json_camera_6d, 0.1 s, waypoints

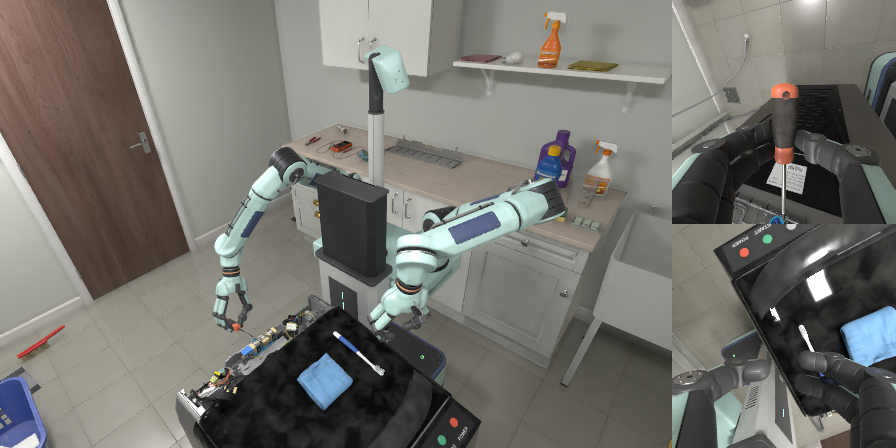R 160 283 988, -5 78 62, -96 14 -26, 31, tips 0 -28 159, 15 26 160, -15 25 160. L -364 357 1339, 3 99 10, 70 -9 71, 23, tips 0 24 176, 15 -22 177, -15 -22 177. Camera 1869, -6 -84 -54
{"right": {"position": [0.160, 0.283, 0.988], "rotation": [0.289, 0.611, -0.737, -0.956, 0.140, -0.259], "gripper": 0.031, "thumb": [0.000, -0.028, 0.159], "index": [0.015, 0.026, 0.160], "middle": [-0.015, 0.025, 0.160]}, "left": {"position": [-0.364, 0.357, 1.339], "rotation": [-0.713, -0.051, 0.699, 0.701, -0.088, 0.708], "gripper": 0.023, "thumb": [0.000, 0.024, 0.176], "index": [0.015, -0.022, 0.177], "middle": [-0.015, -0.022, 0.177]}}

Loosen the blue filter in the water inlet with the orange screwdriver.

{"right": {"position": [0.159, 0.283, 0.988], "rotation": [0.281, 0.611, -0.740, -0.958, 0.135, -0.252], "gripper": 0.030, "thumb": [0.000, -0.027, 0.159], "index": [0.015, 0.026, 0.160], "middle": [-0.015, 0.024, 0.159]}, "left": {"position": [-0.359, 0.364, 1.334], "rotation": [-0.713, -0.049, 0.700, 0.701, -0.087, 0.708], "gripper": 0.008, "thumb": [0.000, 0.010, 0.172], "index": [0.015, -0.008, 0.172], "middle": [-0.015, -0.011, 0.174]}}
